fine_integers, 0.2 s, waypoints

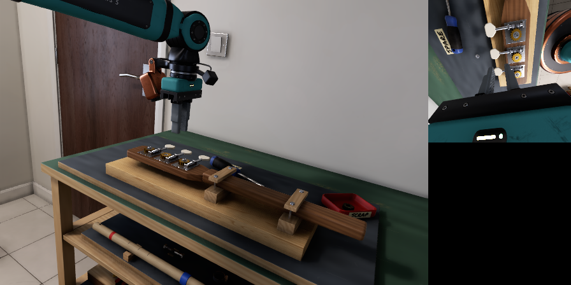R 629 -206 154, 0 0 -100, -100 -2 0, 22. Camera 66 -582 335, 86 42 -30, 47 -88 11
62938,-20573,15447,-22388,22035,22,2234

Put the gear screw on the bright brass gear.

69608,-21051,13168,-23423,20939,50,2234
